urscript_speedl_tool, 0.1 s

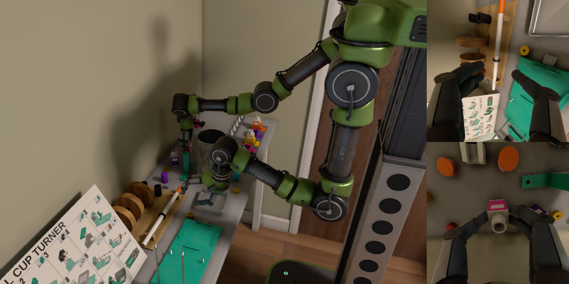R -104 887 1406, -1 100 -2, -28 -2 -96, 27, tips 0 -22 145, 12 22 146, -12 22 147. L -61 823 965, -67 71 21, 67 71 -21, 47, tips 0 33 145, 12 -31 147, -12 -31 147. Base. Camera 1751, 1 53 85, 100 -2 0

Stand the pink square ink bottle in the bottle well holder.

speedl(in_tool([0.140, -0.061, -0.084, 0.00, 0.00, 0.00]), a=5) # right
rq_move(231) # right
set_thumb([0.000, 0.000, 0.000]) # right
set_index([0.000, 0.000, 0.000]) # right
set_middle([0.000, 0.000, 0.000]) # right
speedl(in_tool([0.000, 0.000, 0.000, 0.00, 0.00, 0.00]), a=5) # left
rq_move(159) # left
set_thumb([0.000, 0.000, 0.000]) # left
set_index([0.000, 0.000, 0.000]) # left
set_middle([0.000, 0.000, 0.000]) # left
set_base([0.000, 0.000, 0.00])
